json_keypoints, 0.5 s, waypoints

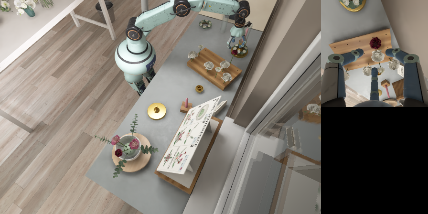R 631 233 255, 7 -1 -100, 49 -87 4, 60, tips 0 -38 146, 33 19 147, -33 19 146. Base. Camera 760 -884 1236, -30 40 -87, 87 49 -7
{"arm": {"points": [621.7, 233.2, 374.4, 610.9, 267.1, 253.0, 650.2, 198.0, 256.4], "thumb": [0.0, -37.8, 146.4], "index": [32.6, 19.2, 146.5], "middle": [-32.6, 19.1, 146.2]}, "base": [0.0, 0.0, 0.000]}

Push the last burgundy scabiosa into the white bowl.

{"arm": {"points": [627.0, 241.8, 365.3, 618.4, 276.6, 244.1, 659.0, 208.0, 247.7], "thumb": [0.0, -37.4, 146.8], "index": [32.9, 19.5, 146.6], "middle": [-32.8, 19.3, 146.2]}}
